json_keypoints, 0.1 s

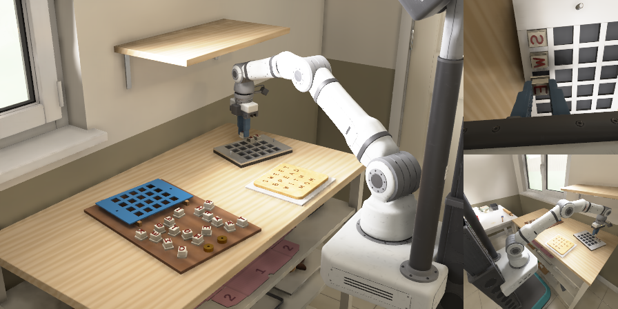R 716 -286 60, 0 0 -100, -94 34 0, 22. Base. Camera -370 1370 834, 52 -76 -40, -82 -57 0
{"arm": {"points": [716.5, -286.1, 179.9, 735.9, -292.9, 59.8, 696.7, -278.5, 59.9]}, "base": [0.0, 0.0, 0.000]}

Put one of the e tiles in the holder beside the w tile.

{"arm": {"points": [715.7, -285.3, 180.4, 725.4, -288.1, 60.4, 706.6, -281.2, 60.4]}}
